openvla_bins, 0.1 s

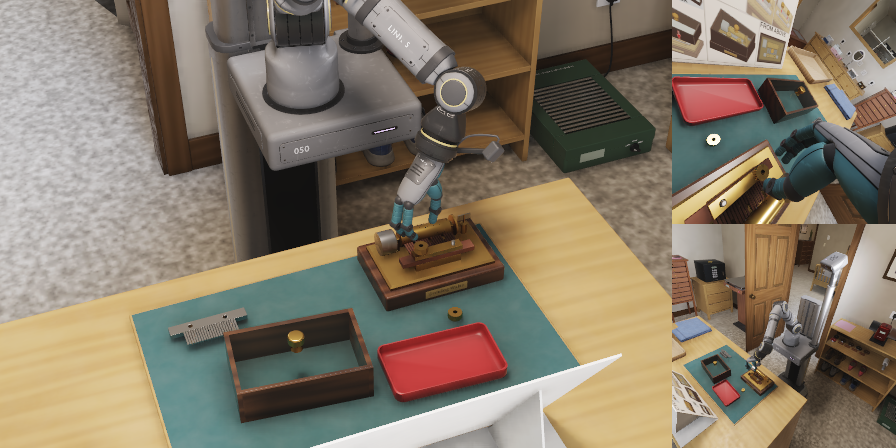R 129 1 1674, 15 70 70, -79 51 -35, 30, tips 12 18 105, 20 61 105, 5 60 105. Base. Camera 1221, -3 -76 -65

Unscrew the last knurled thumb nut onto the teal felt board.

128 129 128 129 151 148 94 128 128 128 128 128 128 128 128 128 128 128 128
